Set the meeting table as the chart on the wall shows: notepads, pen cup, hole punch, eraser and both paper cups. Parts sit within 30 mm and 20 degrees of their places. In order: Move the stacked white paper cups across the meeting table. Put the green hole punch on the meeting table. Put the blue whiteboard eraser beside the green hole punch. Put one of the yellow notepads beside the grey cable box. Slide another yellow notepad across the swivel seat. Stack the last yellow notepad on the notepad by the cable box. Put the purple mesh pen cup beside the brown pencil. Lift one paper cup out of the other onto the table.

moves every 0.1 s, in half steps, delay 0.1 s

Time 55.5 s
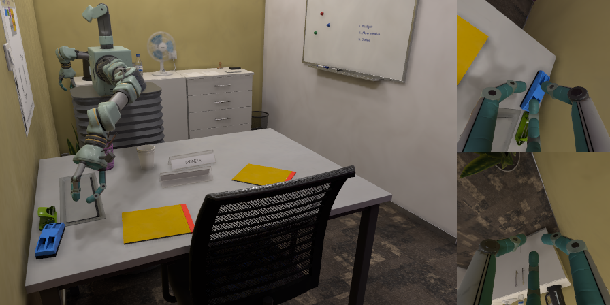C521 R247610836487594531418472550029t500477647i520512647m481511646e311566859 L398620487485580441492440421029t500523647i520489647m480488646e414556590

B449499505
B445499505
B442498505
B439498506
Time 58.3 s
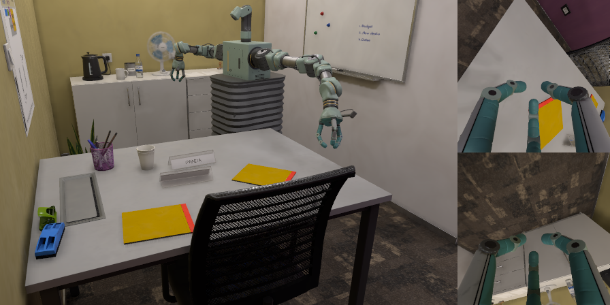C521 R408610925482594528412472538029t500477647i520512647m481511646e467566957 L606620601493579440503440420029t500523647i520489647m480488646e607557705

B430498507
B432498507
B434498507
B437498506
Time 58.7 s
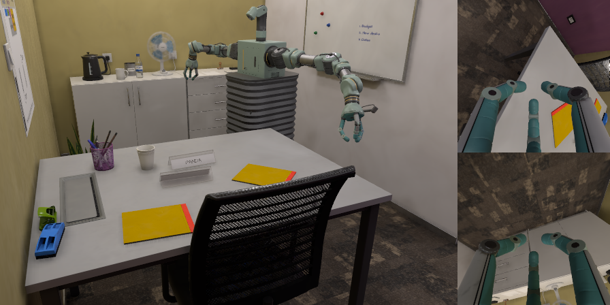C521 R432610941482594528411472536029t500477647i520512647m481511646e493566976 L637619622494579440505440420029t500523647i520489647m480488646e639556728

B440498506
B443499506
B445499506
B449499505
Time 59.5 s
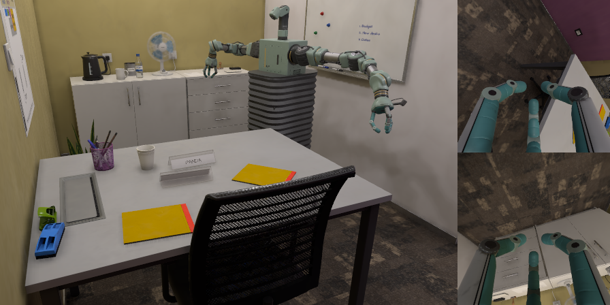C521 R462610963481594527410472534029t500477647i520512647m481511646e520566998 L676619649496579439507440421029t500523647i520489647m480488646e672556753

B466499503
B470500503
B474500503
B479499502
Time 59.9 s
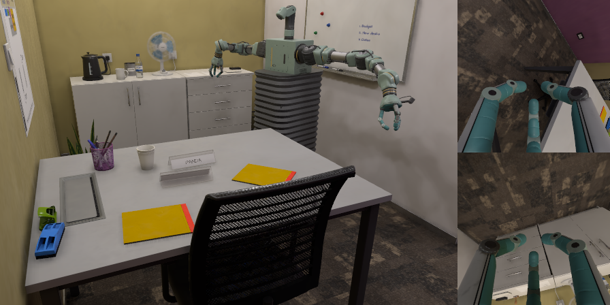C521 R472610970481594527410472533029t500477647i520512647m481511646e530566999 L690619659497579439508440421029t500523647i520489647m480488646e685556763

B483499501
B487500501
B490500501
B494500501
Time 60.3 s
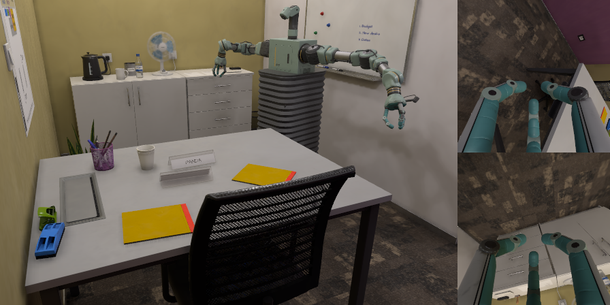C521 R478610974481594527410472532029t500477647i520512647m481511646e535566999 L697619664497579439508440421029t500523647i520489647m480488646e691556768

B498501501
B502504501
B506509502
B509515503
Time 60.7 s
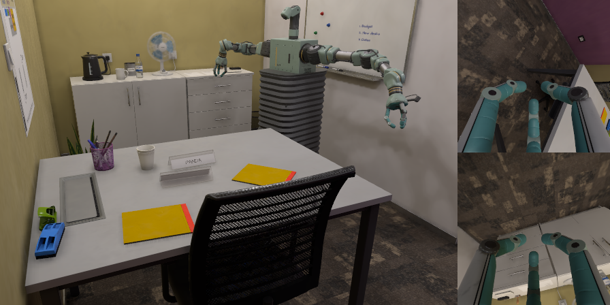C521 R479610974481594527409472532029t500477647i520512647m481511646e536566999 L699619665497579439509440421029t500523647i520489647m480488646e693556767

B511521504
B513527505
B516532506
B519537507
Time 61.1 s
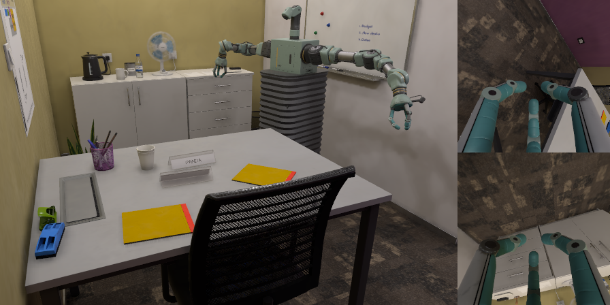C521 R479610964480594527409472531029t500477647i520512647m481511646e536566999 L702619657498579439509440421029t500523647i520489647m480488646e695556761

B521541508
B523545509
B525549510
B528554510
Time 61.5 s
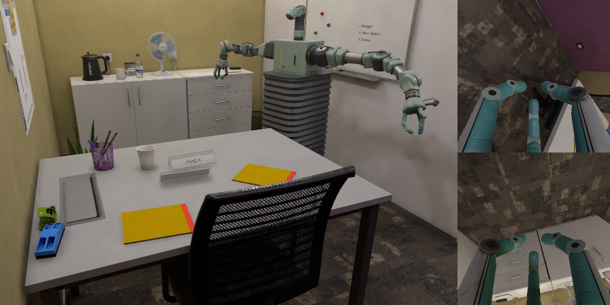C521 R481610943480594526408472529029t500477647i520512647m481511646e537566981 L711619641499579439511440421029t500523647i520489647m480488646e702556745

B529558511
B531561512
B532563512
B534565512
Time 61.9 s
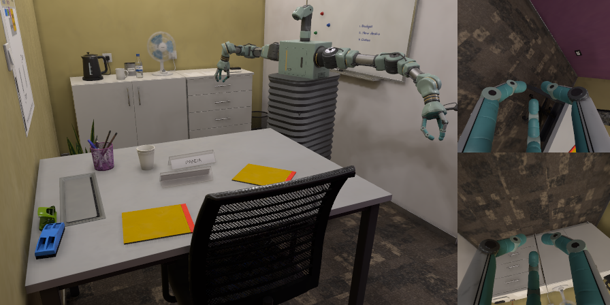C521 R484610914479594526408472526029t500477647i520512647m481511646e539566954 L723619619501579439513440421029t500523647i520489647m480488646e711556722

B534567513
B535569514
B535570514
B536571514
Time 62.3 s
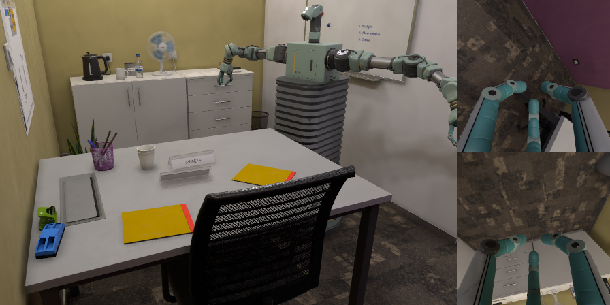C521 R489610880478594525407472523029t500477647i520512647m481511646e543566921 L739619594503579439516440422029t500523647i520489647m480488646e723556696

B536571514
B536570513
B535569513
B534568513
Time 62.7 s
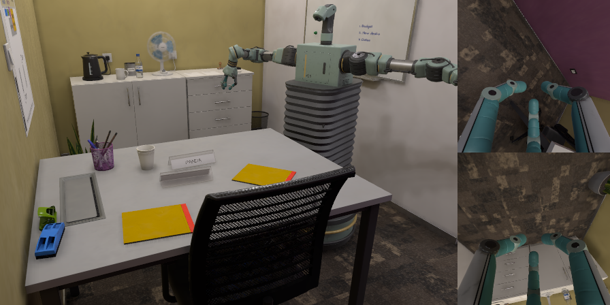C521 R496610843477594524406472519029t500477647i520512647m481511646e548566887 L757620567506580440519440423029t500523647i520489647m480488646e737556669

B533567513
B533564513
B531562512
B530559512
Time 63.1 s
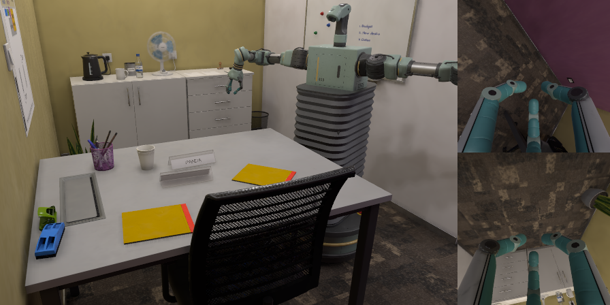C521 R505610805476594523405472515029t500477647i520512647m481511646e556566848 L777620540508580440523440423029t500523647i520489647m480488646e754556639

B528555511
B527551510
B524547509
B522544508
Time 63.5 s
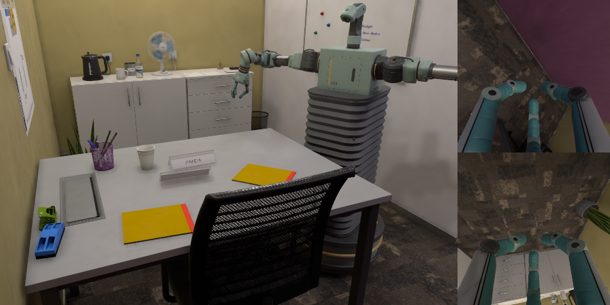C521 R512610780475594523405472513029t500477647i520512647m481511646e560566828 L791620523510580440525440424029t500523647i520489647m480488646e764556624

B520539508
B518534506
B515528506
B512523504
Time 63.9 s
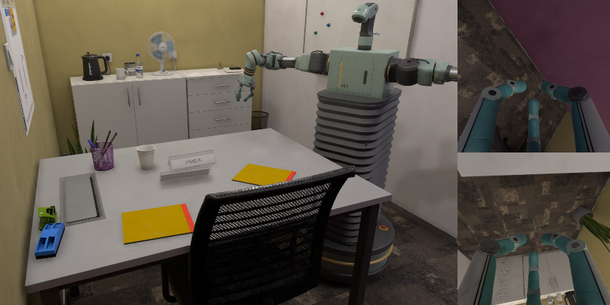C521 R518610760475594522405472511029t500477647i520512647m481511646e565566809 L802620509511580440526440425029t500523647i520489647m480488646e773556609

B509518504
B506512502
B503507502
hold
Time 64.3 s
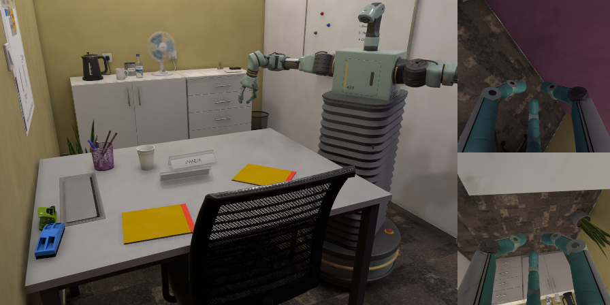C521 R521610750475594522404472510029t500477647i520512647m481511646e568566799 L808620502512580441527440425029t500523647i520489647m480488646e778556602

hold
hold
hold
hold
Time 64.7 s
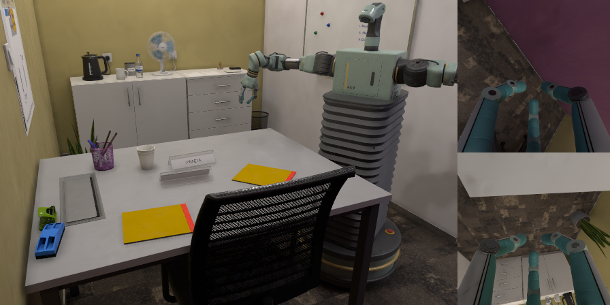C521 R521610751475594521404472510029t500477647i520512647m481511646e568566799 L808619503512579440527440425029t500523647i520489647m480488646e778556602

hold
hold
hold
R497502488500490500500 L479498497499504498500
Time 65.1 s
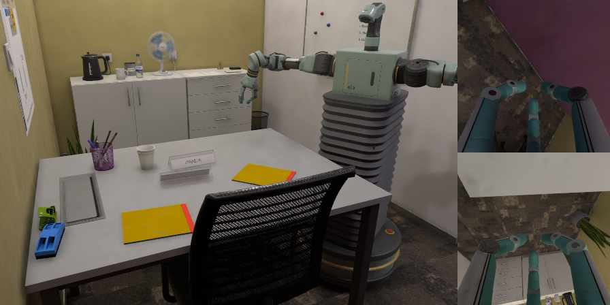C521 R521610750475594522404472509029t500477647i520512647m481511646e568566799 L808620502512579440527440425029t500523647i520489647m480488646e778557602

R493504473502480499500 L454500492501506496500
R490508455504466499500 L425502483503510495500
R486510446506460498500 L410502481502512493500
R486512442506456498500e463502471 L399504477502514493500
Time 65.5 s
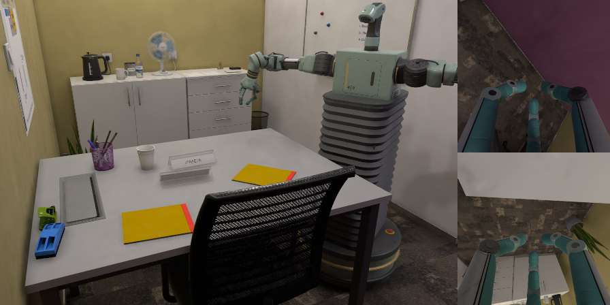C521 R519611743472594519404473493029t500477647i520512647m481511646e563565796 L797620500511580441522440423029t500523647i520489647m480488646e777556601

R486510440506456498500e460500465 L397504478502516493500
R486510442506454498500e465500470 L394504477502516493500
R486510440506454498500e465498468 L394504477502516493500
R486510440506454498500 L394504477502514493500
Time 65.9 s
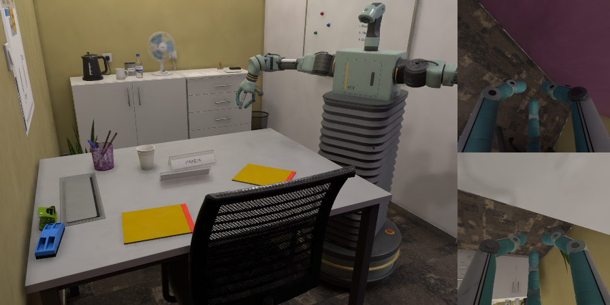C521 R517613732468594515410475465029t500477647i520512647m481511646e557565790 L779622495509580441511441420029t500523647i520489647m480488646e775557598

R486510440504456499500 L392504477502514493500
R486510440504456501500 L393504481502516491500
R486510440504456501500 L394502483502516491500
R486510440506454500500 L394502485502516491500
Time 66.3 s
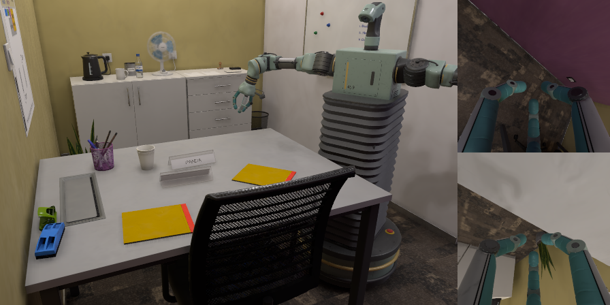C521 R514615722465593509421476444029t500477647i520512647m481511646e552564786 L762623492508581442502441419029t500523647i520489647m480488646e771560594

R486510442506454500500 L393502487502516493500
R486510442506456500500 L394504489502516493500
R486510442504456501500 L392502492502516493500
R488508441504456501500 L391502496502516491500
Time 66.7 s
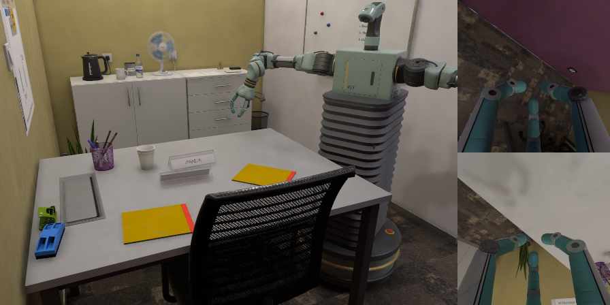C521 R511617710463593504440479423029t500477647i520512647m481511646e546560779 L742624489506581442491443418029t500523647i520489647m480488646e765564588

R488508441505454503500 L392502498502516491500
R488508441505454503500 L393502502502516491500
R488508441505454503500 L393502504502516493500
R491508442507456502500 L392500506502516493500
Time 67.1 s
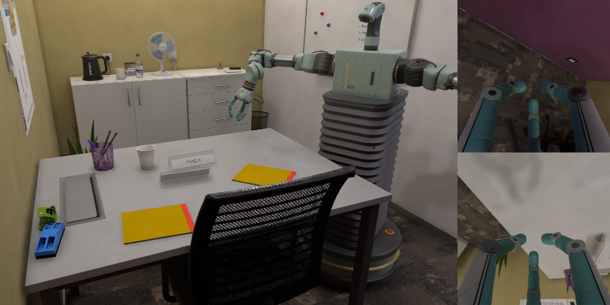C521 R509620698462593495468482407029t500477647i520512647m481511646e540557770 L720625488504582443479445419029t500523647i520489647m480488646e755568581

R491506442505456503500 L392502508502516493500
R493504442505456503500 L392500512502516491500
R493504442505454503500 L393500516502516491500e440504469
R493504442505454505500 L394500520502516491500
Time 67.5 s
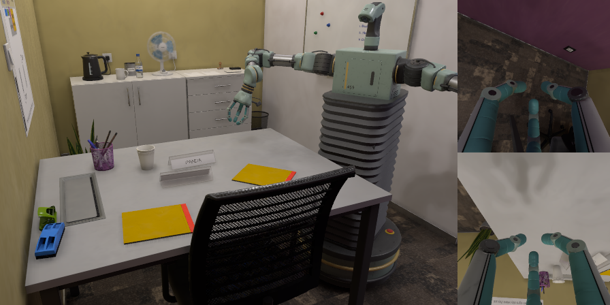C521 R507621688463592489491485402029t500477647i520512647m481511646e538555765 L703626489503583444469447421029t500523647i520489647m480488646e748570577

R493506444505456505500 L396500522502516493500
R493504444505456505500 L395500526502518493500
R495502443505456505500 L396498530502518493500
R495502443505454505500 L397498532500516492500
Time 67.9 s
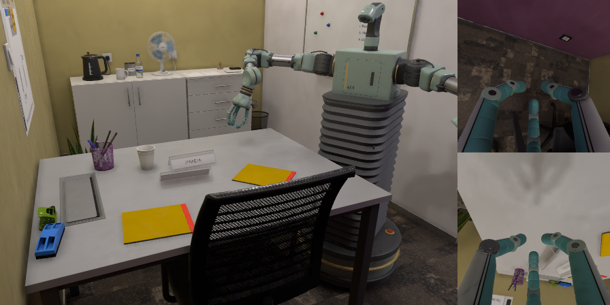C521 R506622677464592483519489402029t500477647i520512647m481511646e534554757 L684626493501583445459450424029t500523647i520489647m480488646e738570572

R496502445503456505500e486490456 L397498534500516492500
R498502445503456505500 L399500540502516491500
R498502445503456505500 L401496541502516493500
R498502445503454505500 L402496545502516493500
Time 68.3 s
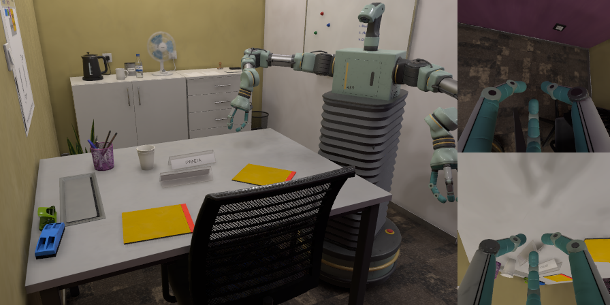C521 R505623667467591476546493411029t500477647i520512647m481511646e532553750 L665626499500584445449453428029t500523647i520489647m480488646e727571569

R500502444503454505500 L403498547500516494500e428488486
R500500446503454505500 L403496549500516494500e424482487
R500498444504456507500 L406496552500516494500e425472489
R500498446504456507500 L407494556502516493500e424476494
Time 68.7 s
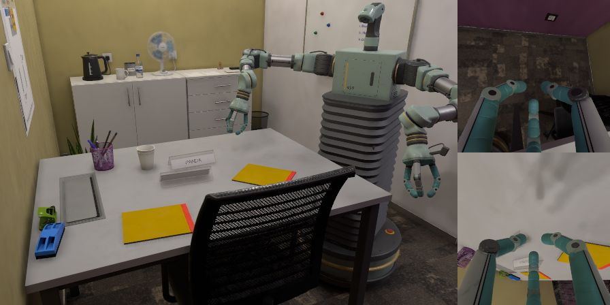C521 R505624656472591470569497428029t500477647i520512647m481511646e530553743 L647626507498584446440456434029t500523647i520489647m480488646e715569566

R502500446504456507500 L410496557502516493500e422478496
R502500446502454506500 L410496559502516493500e419474499
R504498445502454506500 L413496563500516494500
R503496448502456508500 L414492565500516492500
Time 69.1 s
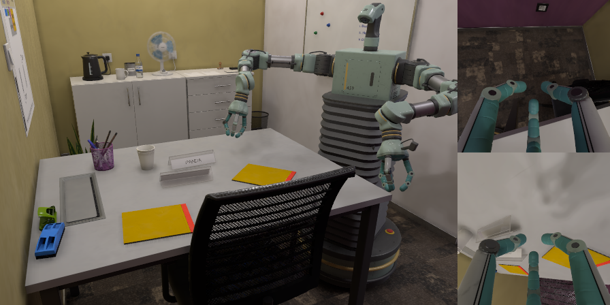C521 R505624645479591464588502453029t500477647i520512647m481511646e529554734 L628626519496585447430460441029t500523647i520489647m480488646e699563565

R504496447502456508500 L415492568500514494500
R504496447502456508500 L417494568502514493500
R506496447502454508500 L419496569502514493500e413476517
R508496446500454508500 L422494571502514493500e414474519
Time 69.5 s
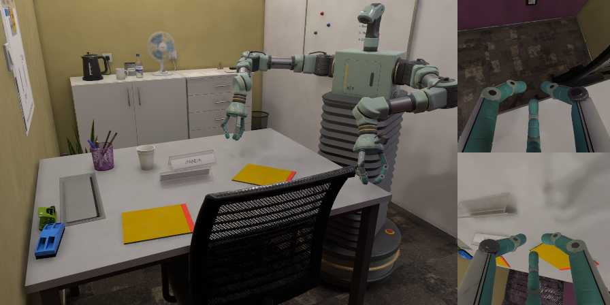C521 R505624636484591461597506475029t500477647i520512647m481511646e528554728 L615625529496585447424463446029t500523647i520489647m480488646e688561567

R506496447500456508500 L422492573500514494500e419480524
R507496448500456508500 L423494576500514494500
R507494450500458508500 L428494573500514494500
R507494465499470504500 L451494550
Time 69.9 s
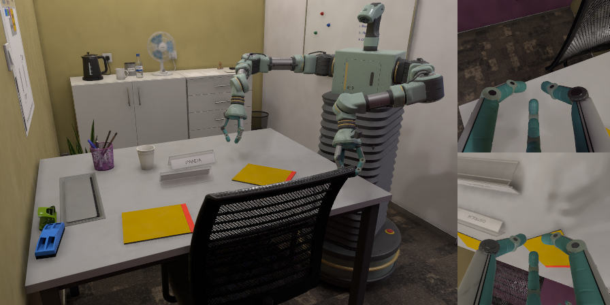C521 R506624626491590458599511503029t500477647i520512647m481511646e528556720 L600625543495585448418467453029t500523647i520489647m480488646e674557571

hold
hold
R504496501
hold
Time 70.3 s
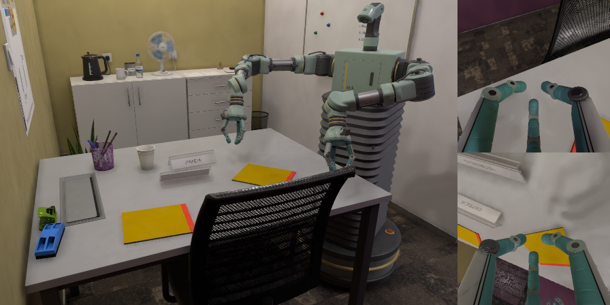C521 R507624623495590457599512512029t500477647i520512647m481511646e528557716 L595624547495586449417468455029t500523647i520489647m480488646e667557573

hold
hold
R504496501
L504498499
hold
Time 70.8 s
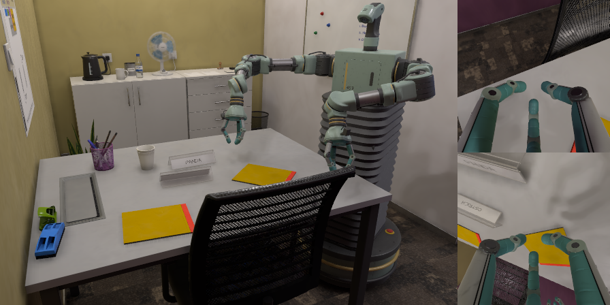C521 R507624623495590457599512512029t500477647i520512647m481511646e528557716 L595624547495586449417468455029t500523647i520489647m480488646e667557573

hold
L504498501
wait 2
R506494482501484504500 L476496527499506498500
R507494463500468506500 L448494553501510496500
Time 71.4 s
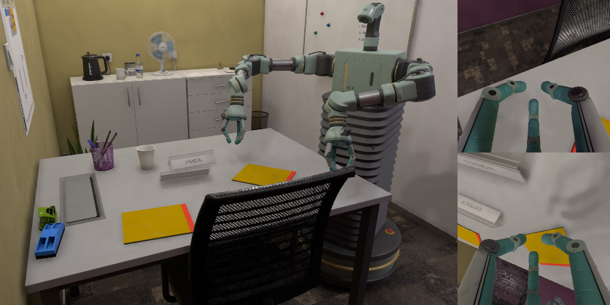C521 R507624623494590457599512512029t500477647i520512647m481511646e528557716 L596625547495586449417468455029t500523647i520489647m480488646e668557573

R509496448500456508500 L425492574501514496500
R506498447500456508500 L421494575500514494500
R508496446498456509500e512512428 L423494576500514494500
R508494446498456509500 L425492576500514494500
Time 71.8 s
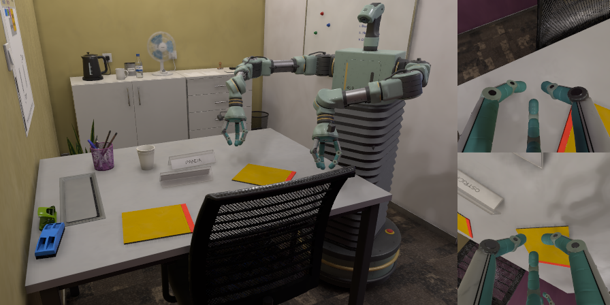C521 R508624615501590456593516534029t500477647i520512647m481511646e529560708 L584624557493586449413470461029t500523647i520489647m480488646e657556579

R509492448498456507500 L430492572501512496500
R507492450498458507500 L437490565501512496500
R508496459497466505500 L449492551499510498500
R507498471497476505500 L465496538499508498500
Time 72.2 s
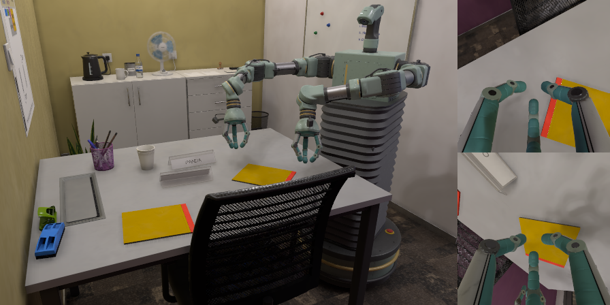C521 R509623605510590457578520559029t500477647i520512647m481511646e533563693 L569623572493587450408474469029t500523647i520489647m480488646e641557591

R506496484499486504500 L483496521
hold
hold
hold
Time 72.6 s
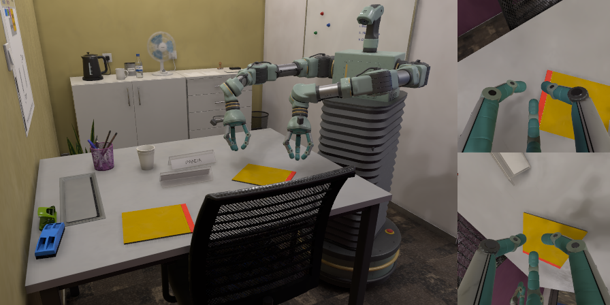C521 R509623601512590457572522566029t500477647i520512647m481511646e534563690 L566623575492586450408475471029t500523647i520489647m480488646e639557593

hold
hold
R505496503
hold
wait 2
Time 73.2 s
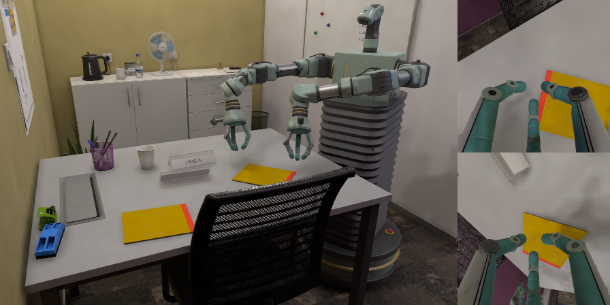C521 R509623602511590457572522566029t500477647i520512647m481511646e534563691 L566623575492586450408475471029t500523647i520489647m480488646e639557593

R502522499e510514483 L502524501
R502550499e513530478 L502552501
R504576499e516546475 L502578501
R506584498e518556474 L504584499
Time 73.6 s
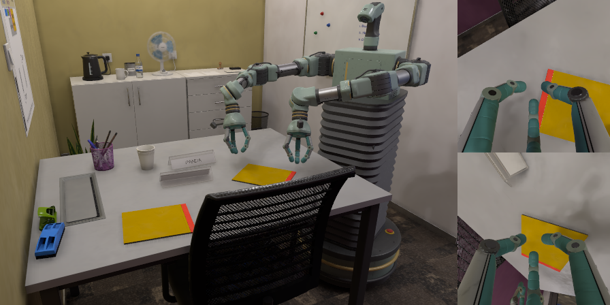C521 R509628601511590457572522566029t500477647i520512647m481511646e535565690 L565628575492586450408475471029t500523647i520489647m480488646e638558593

R504576501e517550477 L504576501
R502562501 L504562501
R505548503 L504550501e486530518
R506536500 L504538501
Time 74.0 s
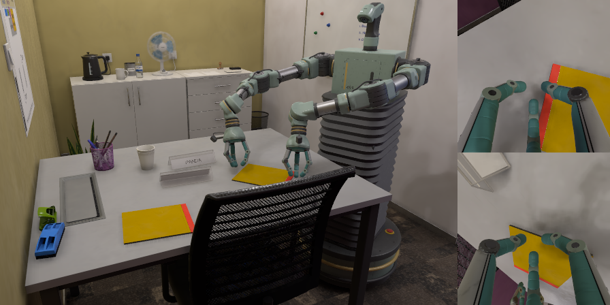C521 R509643601512590457572522566029t500477647i520512647m481511646e537573687 L566642575492586450408475471029t500523647i520489647m480488646e638569595

R505520503 L502520499
hold
L502500501
R504498501
